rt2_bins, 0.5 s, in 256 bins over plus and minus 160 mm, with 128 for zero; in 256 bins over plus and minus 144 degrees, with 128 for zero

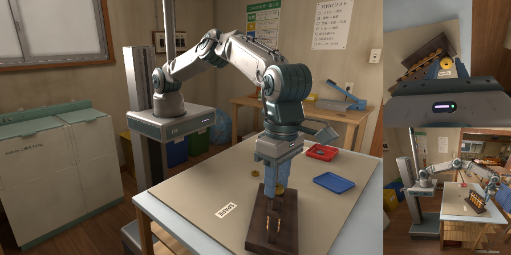R 716 -240 193, 0 0 -100, -9 -100 0, 40. Base. Camera 902 -668 489, -68 65 -33, 70 71 -4

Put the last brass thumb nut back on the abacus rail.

0 105 158 152 128 128 138 148 128 128 128
